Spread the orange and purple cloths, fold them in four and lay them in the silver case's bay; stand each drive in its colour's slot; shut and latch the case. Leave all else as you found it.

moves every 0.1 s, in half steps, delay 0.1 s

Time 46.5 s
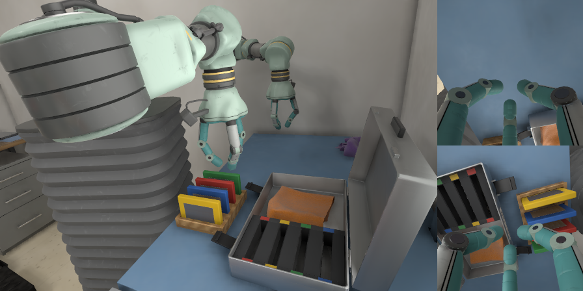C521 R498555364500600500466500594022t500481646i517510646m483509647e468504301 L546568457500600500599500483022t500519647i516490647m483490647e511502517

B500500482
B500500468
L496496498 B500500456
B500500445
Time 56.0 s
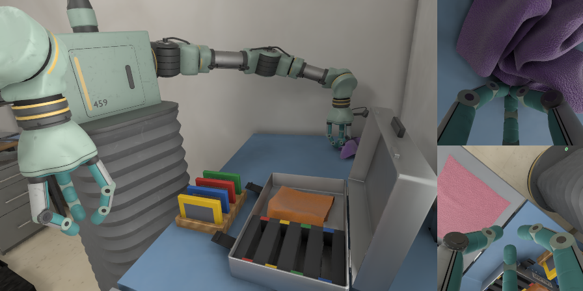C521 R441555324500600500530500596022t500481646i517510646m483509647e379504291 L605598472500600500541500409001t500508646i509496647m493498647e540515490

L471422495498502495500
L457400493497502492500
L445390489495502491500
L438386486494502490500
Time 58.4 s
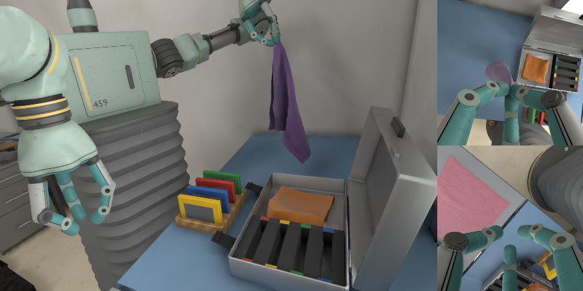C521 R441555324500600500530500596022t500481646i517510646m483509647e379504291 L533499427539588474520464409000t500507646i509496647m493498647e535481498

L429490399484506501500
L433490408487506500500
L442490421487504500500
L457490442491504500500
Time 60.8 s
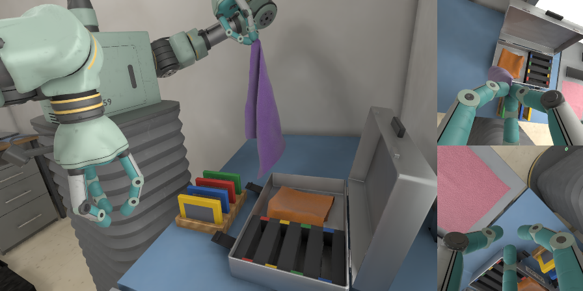C521 R456555330500600500516500599022t500481646i517510646m483509647e400504288 L520497420542585468529454416000t500507646i509496647m494498647e533474490

B500502572
B500502575
B500501576
B500501575
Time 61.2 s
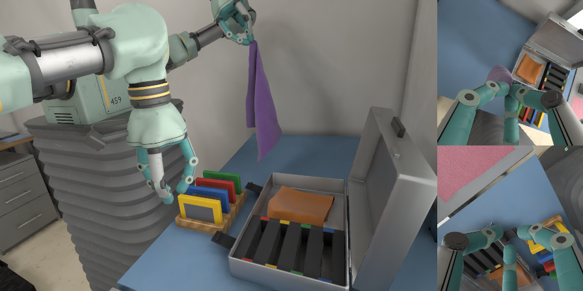C521 R477555343500600500493500600022t500481646i517510646m483509647e431504290 L520497445548585478547454424000t500507646i509496647m494498647e517474516

B500501572
B500501566
B500501558
B500501548
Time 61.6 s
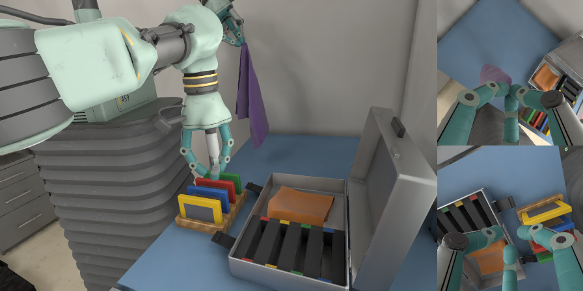C521 R493555358500600500474500596022t500481646i517510646m483509647e459504298 L515497467552585488561454435000t500507646i509496647m494498647e498474536

B500501536
B500501523
B500500510
hold
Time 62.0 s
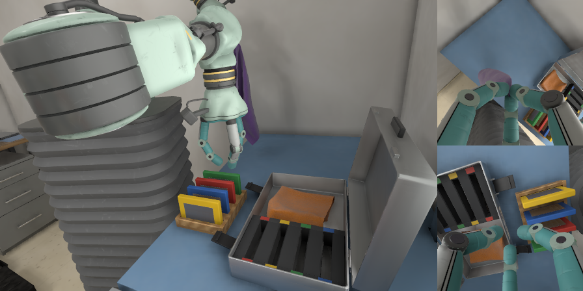C521 R498555365500600500466500594022t500481646i517510646m483509647e469504302 L511497475552585492566454440000t500507646i509496647m494498647e489474543

hold
hold
hold
hold
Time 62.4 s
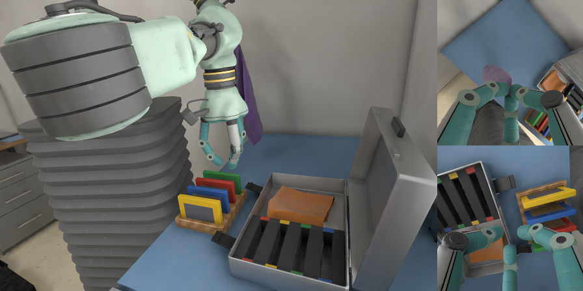C521 R498555365500600500467500594022t500481646i517510646m483509647e468504302 L511497475552585492565454440000t500507646i509496647m494498647e489474543

hold
Rt500497500i502501500m498502499 L492498485497500501500
L486498464
Rm498501500 L476498435494502504500
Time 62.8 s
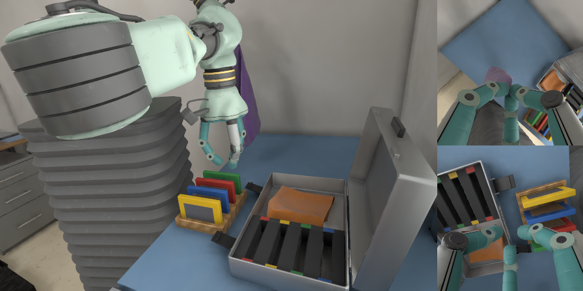C521 R498555365500600500467500594026t500479646i518510646m482511646e468504302 L510497471552585491566454440000t500507646i509496647m494498647e491473540

L467498411491504505500
L460498394487504505500
L461498388487504505500e556478392
L464504394488504506500e549486397
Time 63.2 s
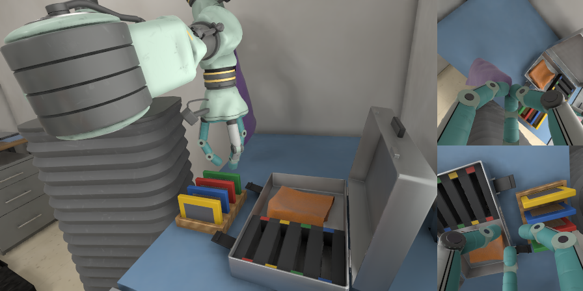C521 R498555365500600500467500594027t500478646i519511646m481511647e468504302 L503497451549586484566451442000t500507646i509496647m494498647e502469522

L474516410490504506500
L497540441493502510500
L521564475497502512500
L545584504501500512500
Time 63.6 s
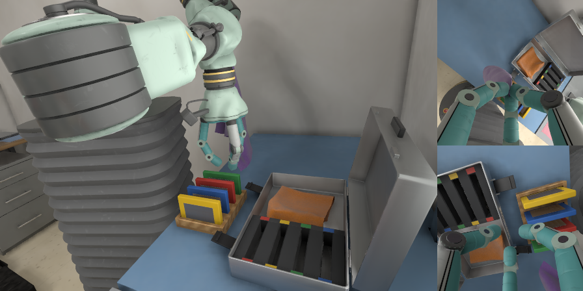C521 R498555364500600500467500594027t500478646i519511646m481511647e468504302 L504506440543588480568454443000t500507646i509496647m494498647e509473510

L556596522504500511500
L563596530505500509500
L567590532503500508500
L571584532502500505500
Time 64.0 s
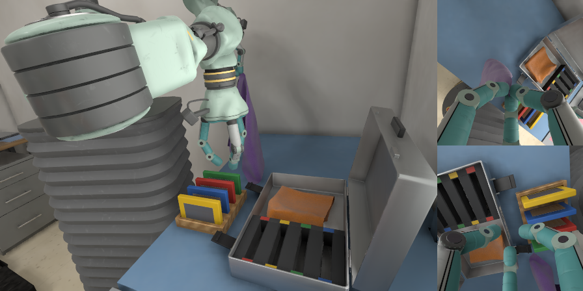C521 R498555365500600500467500594027t500478646i519511646m481511647e468504302 L516524445537591483571460442000t500507646i509496647m494498647e510489519

L575580534502500505500
L577580535503500504500
L577580533503500504500
R500498504 L577580533503500504500
